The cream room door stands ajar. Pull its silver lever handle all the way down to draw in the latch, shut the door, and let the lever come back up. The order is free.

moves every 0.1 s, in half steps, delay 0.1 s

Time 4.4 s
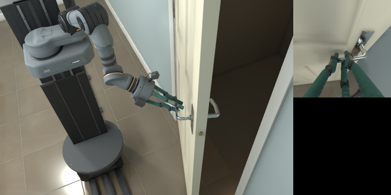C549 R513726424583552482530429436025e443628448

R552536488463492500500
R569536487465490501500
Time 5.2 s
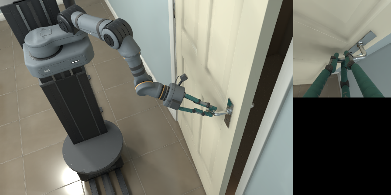C549 R551732424591539483534409476025e463652455

R591518518495484504500
R567518514495488504500
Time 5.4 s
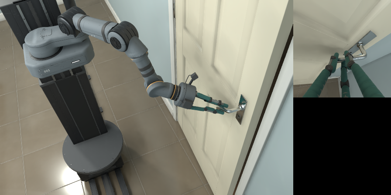C549 R562732426592539489536409479025e467656454

R542518507495492504500
R524518502495496504500
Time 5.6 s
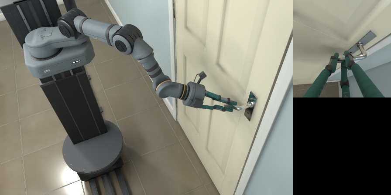C549 R568732428592539493537409480025e469658454

R516518500495498504500
R518518501496498503500
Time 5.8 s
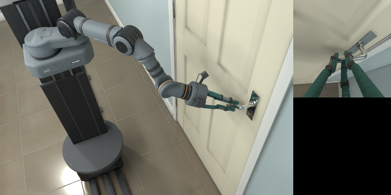C549 R568732428592539493537409481025e470659454

hold
hold
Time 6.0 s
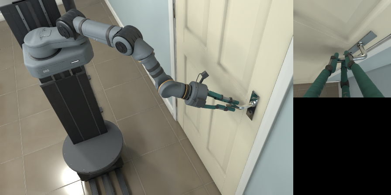C549 R568732428592539493537409481025e469659454

R515510506508498507500
R512504511521496512500
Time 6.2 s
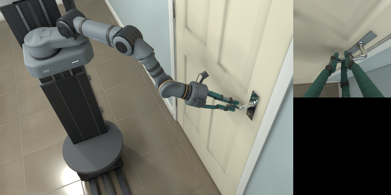C549 R568732428591541494539410478025e470657454

R510498515529496514500
R510496515529498514500
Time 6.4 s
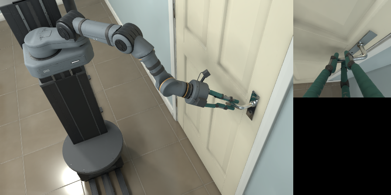C549 R568730430589546500543416468025e470653451

R510496515527498513500
R511496513527498513500
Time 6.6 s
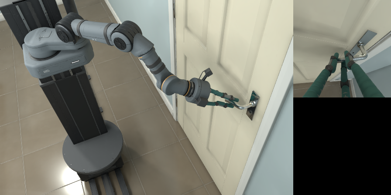C549 R568728431587550505547422459025e469649448

R511494513527498513500
R511492513528498511500
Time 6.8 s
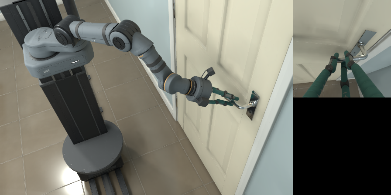C549 R567726431584553511551430451025e469646445

R511492513528498511500
R509490512528498511500
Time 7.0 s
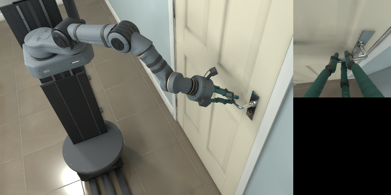C549 R567724432581556517554438444025e468646442

R508488511530500512500
R502488508532500513510
